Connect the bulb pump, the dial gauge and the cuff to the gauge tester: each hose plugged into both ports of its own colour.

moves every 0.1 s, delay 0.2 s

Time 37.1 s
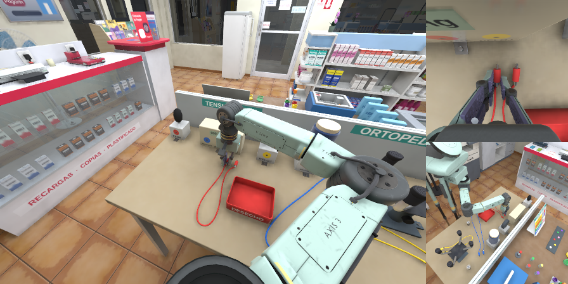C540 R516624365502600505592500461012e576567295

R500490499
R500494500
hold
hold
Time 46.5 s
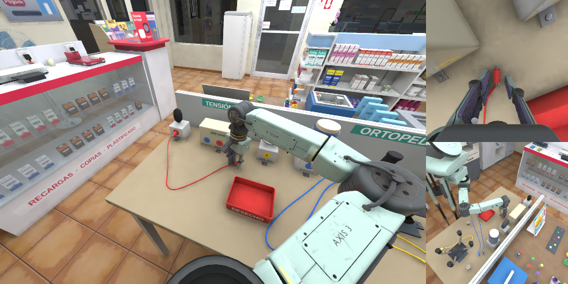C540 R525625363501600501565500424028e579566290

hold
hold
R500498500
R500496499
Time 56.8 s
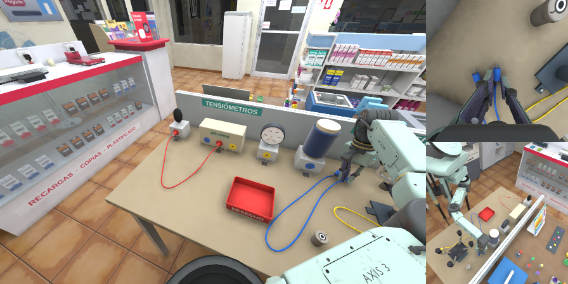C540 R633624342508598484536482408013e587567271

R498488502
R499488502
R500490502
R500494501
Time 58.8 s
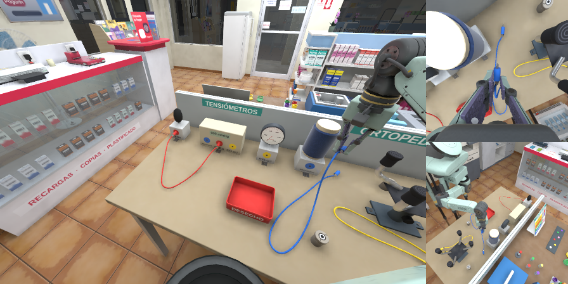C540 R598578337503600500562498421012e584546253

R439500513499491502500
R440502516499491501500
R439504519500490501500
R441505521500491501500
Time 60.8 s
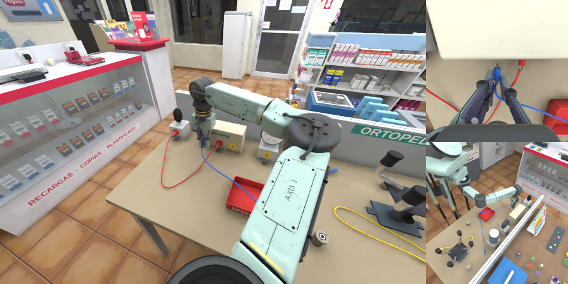C540 R491612381500600499593499463012e554554315

R499501502
hold
hold
R501500500
hold
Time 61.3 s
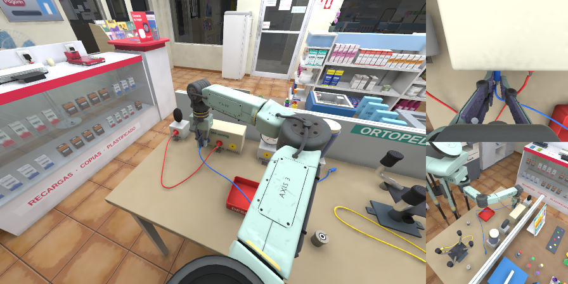C540 R489614384500600500593500463012e551556318

hold
hold
R502500503499499500500
R504500507499498500500
R504500508
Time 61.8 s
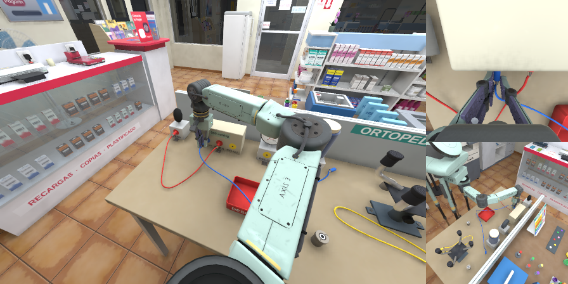C540 R489614384500600500593500463012e551556318

R503500508
R504500510501500500500
R505500513502500499500
R506501515504500499500
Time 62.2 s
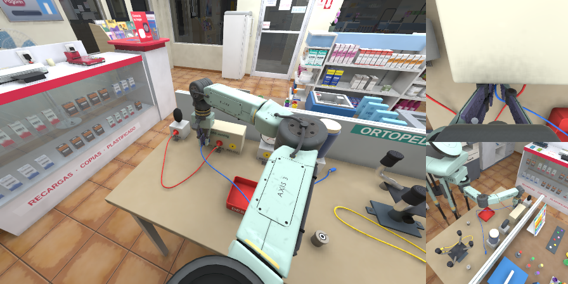C540 R490614387500600498594500465012e549557319

R507501516
hold
hold
R506504508
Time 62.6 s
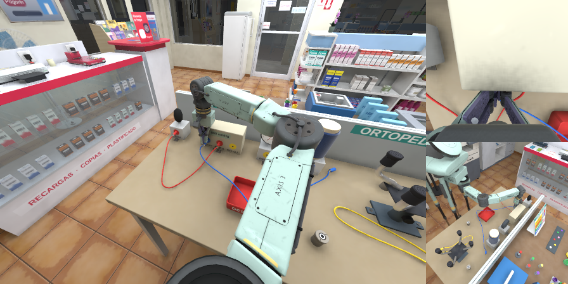C540 R491614390500600501594500466000e549557320

hold
R500502501500500500500
hold
hold
hold
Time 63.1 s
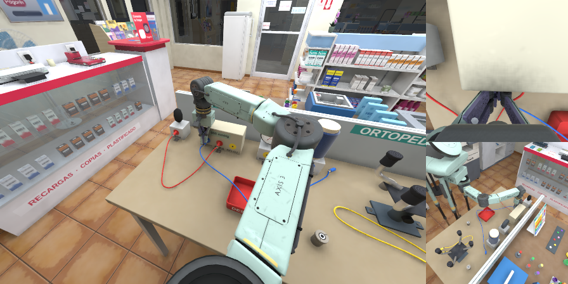C540 R491613390500600500594500466000e548557320

hold
R502501502500500500524
hold
hold
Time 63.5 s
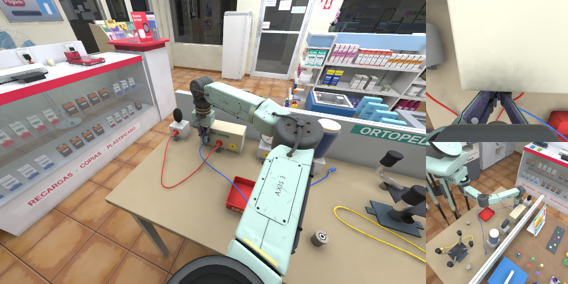C540 R491613389499600500594501466000e548557320

R500502502
hold
hold
R500500501501500500500
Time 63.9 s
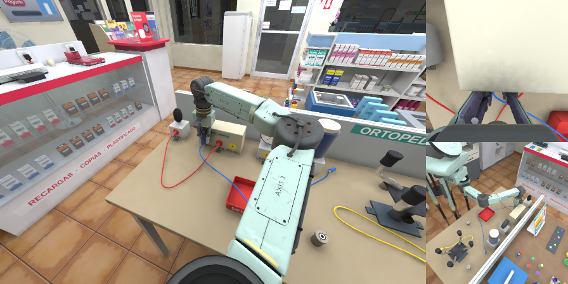C540 R491614389500600500594500466020e549557320

R500502500503501499500
R499504499505502498500
R499506498507504497500
R499507496508504497500
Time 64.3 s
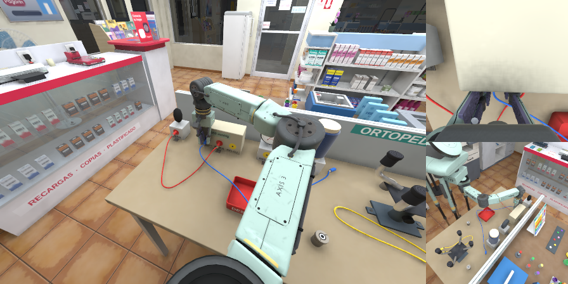C540 R491614389501600502594500465022e549557319

R499506496507504497500
R499505497506503498500
hold
hold
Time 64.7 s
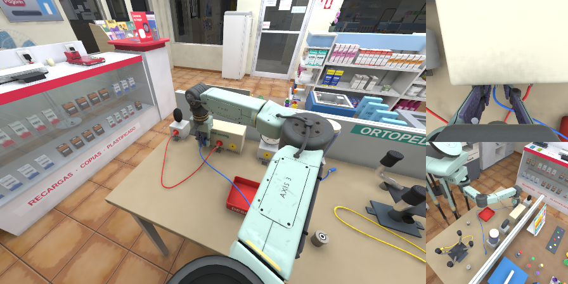C540 R490617388506599513592500460024e551555317

hold
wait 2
R499500499502502498500
R499500499503502497476
R499500499502501498500
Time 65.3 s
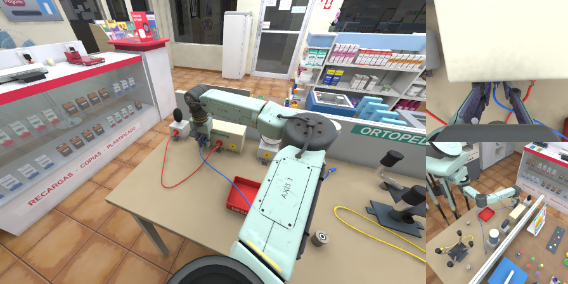C540 R490617388506599514591500459024e552555316

hold
hold
hold
hold
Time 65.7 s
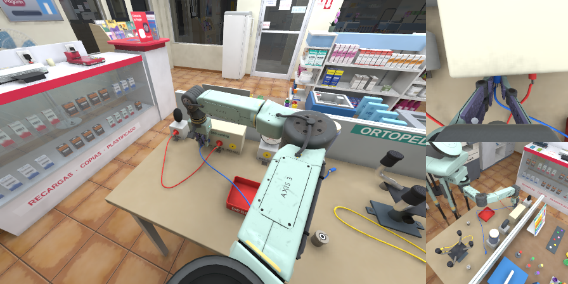C540 R490617387509598517590499457013e552553316

hold
hold
hold
hold
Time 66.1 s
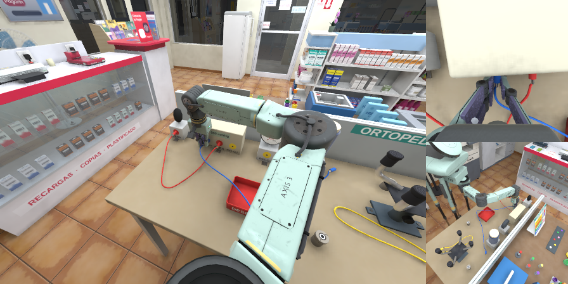C540 R490617387509598517590499457012e552553316

hold
hold
R501499500497499502500
R501498500493498503500
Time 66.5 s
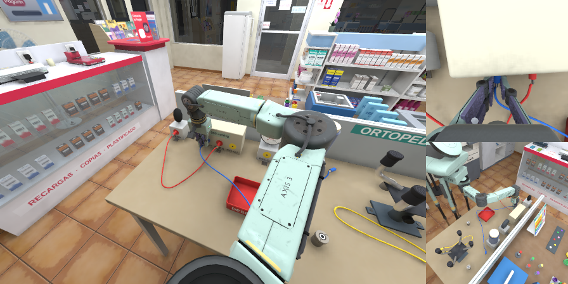C540 R490617387509598517591499458012e552554316

R502497500491497504500
R502497500491496504500
R502498500493497504500
R502499501495498502500
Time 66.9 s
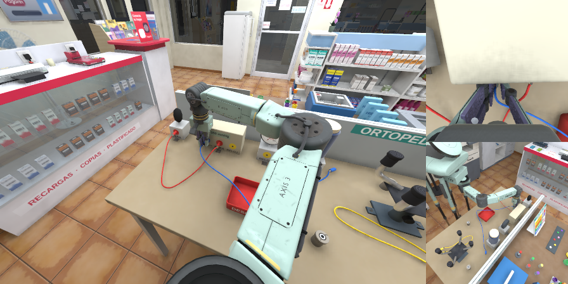C540 R490616387503600507592500461012e551555317

R502500502497499501500
R503500504
R504500507501501499500
R505501511503501499500
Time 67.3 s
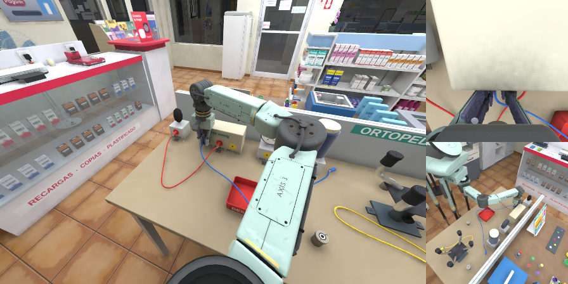C540 R491616387500600500593500464012e550558319

R506501513
R507501516504501499500
R507501516505501498500
R507500513
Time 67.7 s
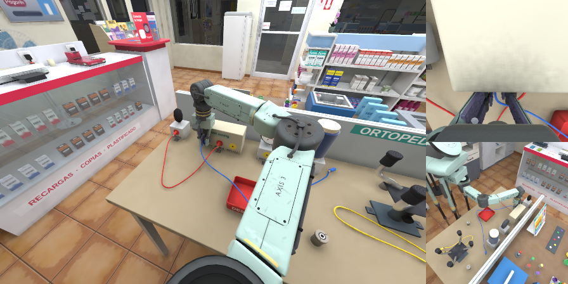C540 R491616389500600499593500464012e549558320

R505500507503500499500
R503500503502501500500
R502500501501501500500
R501500498
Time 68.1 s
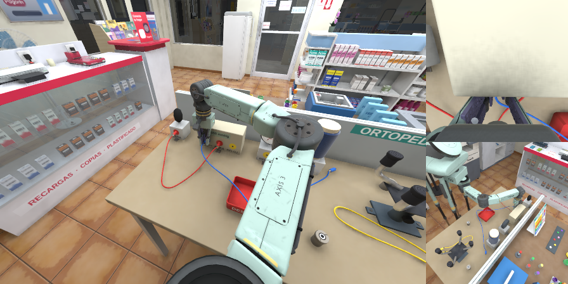C540 R491616389500600500593500465012e549558320

hold
hold
R501500498499501500514
hold
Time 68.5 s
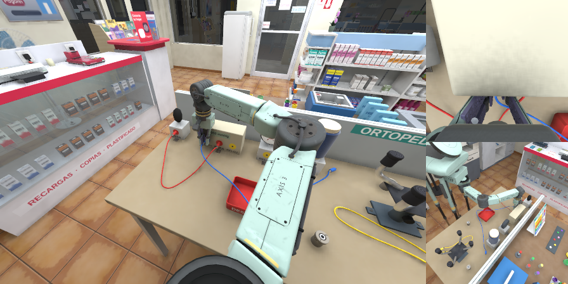C540 R491616388500600501593500464012e550558319

hold
hold
hold
hold
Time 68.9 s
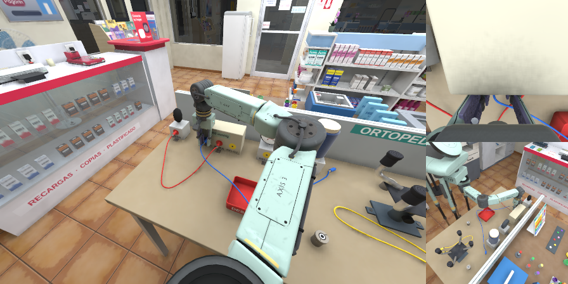C540 R491616388500600500593500464026e550558319

hold
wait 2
R499492497
R498483493
R501471486
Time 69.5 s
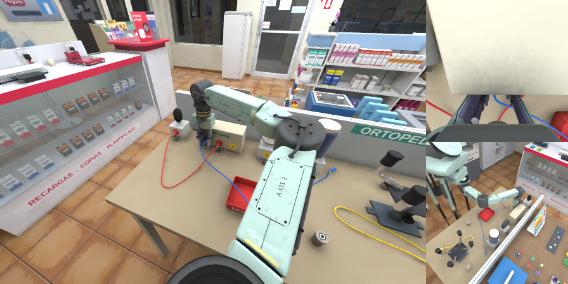C540 R491616388500600500593500463026e550558319

R505461479
R515456473
R525456469500501500500
R534462469500501501500
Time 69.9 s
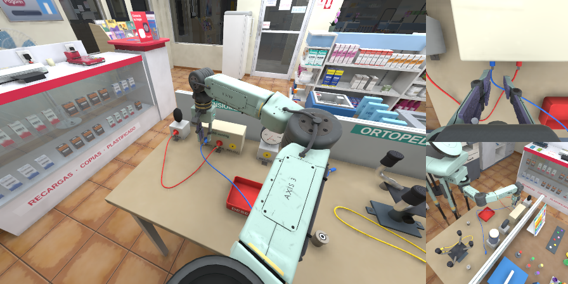C540 R492602381500600501593500464026e552552315

R541468469500501501500
R548473469
R551476470499502500500
R553480471499503500500e525494457
